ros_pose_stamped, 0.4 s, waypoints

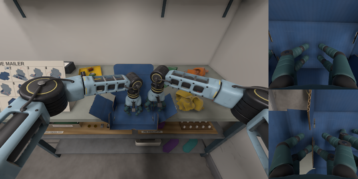R 513 -111 874, 0 0 -100, -2 100 0, 44, tips 19 -30 131, 19 30 131, -19 5 128, -19 -9 129. L 511 5 839, 0 0 -100, -1 100 0, 22, tips 19 21 132, 19 -18 131, -19 -20 131, -19 19 132. Base. Camera 138 -1 1332, 76 0 -65, 0 -100 0
right_pose: {position: {x: 0.5129, y: -0.1113, z: 0.8738}, orientation: {x: -0.009, y: 1.000, z: -0.001, w: 0.001}}
right_gripper: {position: 0.0436}
right_thumb: {thumb_x: 0.0186, thumb_y: -0.0299, thumb_z: 0.1308}
right_index: {index_x: 0.0186, index_y: 0.0300, index_z: 0.1311}
right_middle: {middle_x: -0.0186, middle_y: 0.0050, middle_z: 0.1277}
right_ring: {ring_x: -0.0186, ring_y: -0.0090, ring_z: 0.1294}
left_pose: {position: {x: 0.5115, y: 0.0050, z: 0.8390}, orientation: {x: 0.007, y: -1.000, z: -0.002, w: 0.001}}
left_gripper: {position: 0.0225}
left_thumb: {thumb_x: 0.0185, thumb_y: 0.0205, thumb_z: 0.1317}
left_index: {index_x: 0.0186, index_y: -0.0182, index_z: 0.1311}
left_middle: {middle_x: -0.0186, middle_y: -0.0197, middle_z: 0.1305}
left_ring: {ring_x: -0.0186, ring_y: 0.0192, ring_z: 0.1316}
base: {forward: 0.0000, left: 0.0000, turn_left: 0.000}

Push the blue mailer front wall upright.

right_pose: {position: {x: 0.5118, y: -0.1116, z: 0.8708}, orientation: {x: -0.009, y: 1.000, z: 0.006, w: -0.001}}
right_gripper: {position: 0.0443}
right_thumb: {thumb_x: 0.0186, thumb_y: -0.0303, thumb_z: 0.1306}
right_index: {index_x: 0.0186, index_y: 0.0305, index_z: 0.1310}
right_middle: {middle_x: -0.0186, middle_y: -0.0065, middle_z: 0.1216}
right_ring: {ring_x: -0.0186, ring_y: 0.0015, ring_z: 0.1249}
left_pose: {position: {x: 0.4709, y: 0.0029, z: 0.9106}, orientation: {x: 0.005, y: -1.000, z: 0.001, w: 0.000}}
left_gripper: {position: 0.0226}
left_thumb: {thumb_x: 0.0185, thumb_y: 0.0204, thumb_z: 0.1320}
left_index: {index_x: 0.0186, index_y: -0.0192, index_z: 0.1311}
left_middle: {middle_x: -0.0186, middle_y: -0.0191, middle_z: 0.1310}
left_ring: {ring_x: -0.0186, ring_y: 0.0202, ring_z: 0.1316}
base: {forward: -0.0001, left: 0.0000, turn_left: 0.000}
